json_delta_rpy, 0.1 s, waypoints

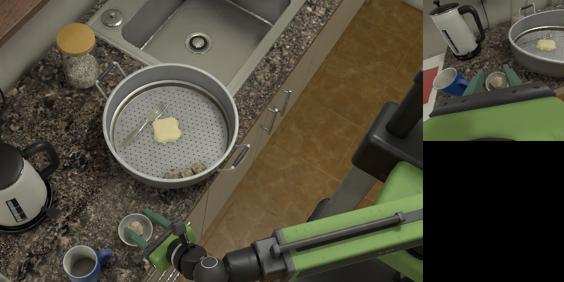R 419 -577 111, -16 -85 -50, -98 18 0, 53. Camera 760 -258 1431, -42 -20 -89, -54 84 7

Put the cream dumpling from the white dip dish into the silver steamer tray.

{"arm": {"position": {"x": -0.1, "y": 0.2, "z": -35.8}, "rotation": {"roll": -0.8, "pitch": 0.1, "yaw": 0.0}}}
